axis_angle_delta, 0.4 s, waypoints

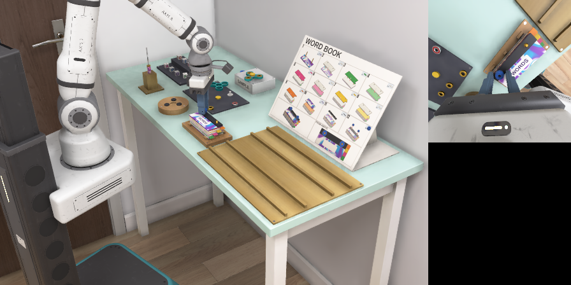R 389 -187 61, 0 0 -100, -89 -46 0, 27. Base. Camera -637 -1232 810, 61 60 -51, 68 -73 -4

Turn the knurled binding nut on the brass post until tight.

position: -0.1 0.0 0.0; rotation: 0.00 0.00 1.00 19.7; gripper: 2.4
base: 0.0 0.0 0.0
